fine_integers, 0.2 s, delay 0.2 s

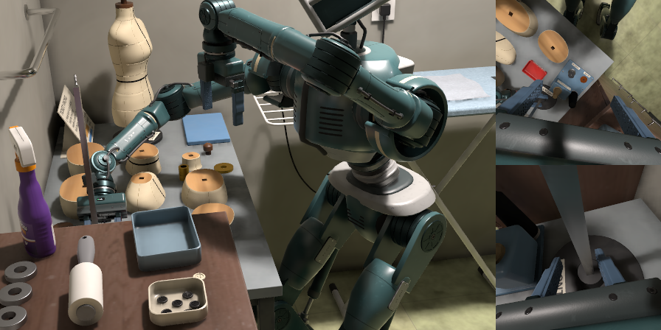R 599 -171 49, 35 73 -59, 90 -43 0, 54. L 351 -34 358, 0 0 -100, 0 100 0, 110. Base. Camera 1068 1133 872, -50 -75 -42, -82 57 -3
59948,-17100,4880,-20629,-12952,-10517,5353,35077,-3439,35794,-7,31413,-15,11000,0,0,0

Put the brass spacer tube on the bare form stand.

58071,-21041,8015,-20610,-12965,-10536,5353,35077,-3442,35804,-8,31414,-17,11000,0,0,0
